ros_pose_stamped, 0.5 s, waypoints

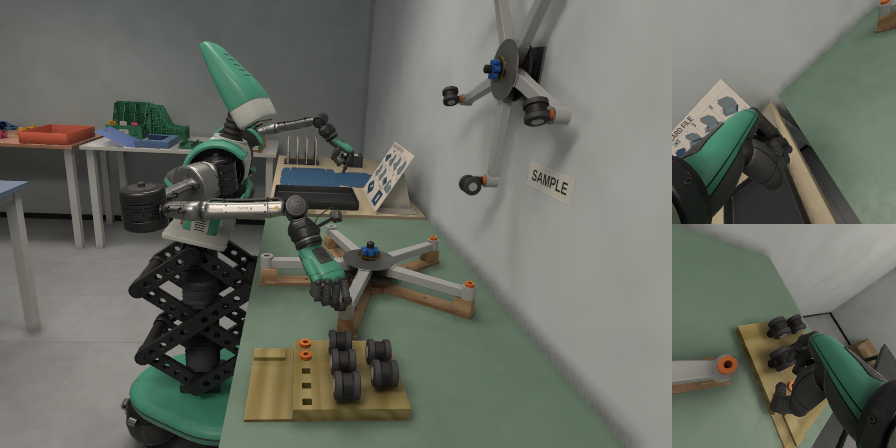R 360 -594 108, 0 0 -100, 60 -80 0, 21, tips 16 22 107, 17 72 108, 6 44 74, -10 40 66, -21 39 60. L 481 398 206, 0 -1 -100, -99 10 0, 0, tips 21 -44 80, 18 -48 125, 6 -44 74, -10 -40 66, -22 -39 60. Base. Camera 276 -1485 590, 9 95 -31, 100 -8 6
right_pose: {position: {x: 0.3597, y: -0.5944, z: 0.1081}, orientation: {x: -0.949, y: -0.317, z: 0.001, w: 0.000}}
right_gripper: {position: 0.0210}
right_thumb: {thumb_x: 0.0161, thumb_y: 0.0219, thumb_z: 0.1066}
right_index: {index_x: 0.0165, index_y: 0.0723, index_z: 0.1079}
right_middle: {middle_x: 0.0064, middle_y: 0.0436, middle_z: 0.0741}
right_ring: {ring_x: -0.0101, ring_y: 0.0402, ring_z: 0.0660}
right_little: {little_x: -0.0210, little_y: 0.0388, little_z: 0.0598}
left_pose: {position: {x: 0.4813, y: 0.3982, z: 0.2059}, orientation: {x: 0.671, y: -0.742, z: 0.001, w: 0.003}}
left_gripper: {position: 0.0000}
left_thumb: {thumb_x: 0.0213, thumb_y: -0.0438, thumb_z: 0.0804}
left_index: {index_x: 0.0175, index_y: -0.0478, index_z: 0.1246}
left_middle: {middle_x: 0.0060, middle_y: -0.0436, middle_z: 0.0742}
left_ring: {ring_x: -0.0097, ring_y: -0.0398, ring_z: 0.0664}
left_little: {little_x: -0.0223, little_y: -0.0391, little_z: 0.0601}
base: {forward: 0.0000, left: 0.0000, turn_left: 0.000}

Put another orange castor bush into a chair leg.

right_pose: {position: {x: 0.3113, y: -0.6592, z: 0.0719}, orientation: {x: -0.966, y: -0.260, z: 0.003, w: -0.001}}
right_gripper: {position: 0.0211}
right_index: {index_x: 0.0164, index_y: 0.0716, index_z: 0.1073}
right_middle: {middle_x: 0.0057, middle_y: 0.0436, middle_z: 0.0747}
right_ring: {ring_x: -0.0102, ring_y: 0.0408, ring_z: 0.0654}
right_little: {little_x: -0.0207, little_y: 0.0387, little_z: 0.0598}
left_pose: {position: {x: 0.4814, y: 0.3982, z: 0.2060}, orientation: {x: 0.671, y: -0.742, z: 0.001, w: 0.002}}
left_thumb: {thumb_x: 0.0207, thumb_y: -0.0446, thumb_z: 0.0805}
left_index: {index_x: 0.0175, index_y: -0.0479, index_z: 0.1248}
left_middle: {middle_x: 0.0066, middle_y: -0.0439, middle_z: 0.0744}
left_ring: {ring_x: -0.0097, ring_y: -0.0402, ring_z: 0.0668}
left_little: {little_x: -0.0221, little_y: -0.0382, little_z: 0.0603}
base: {forward: 0.0000, left: -0.0001, turn_left: 0.000}
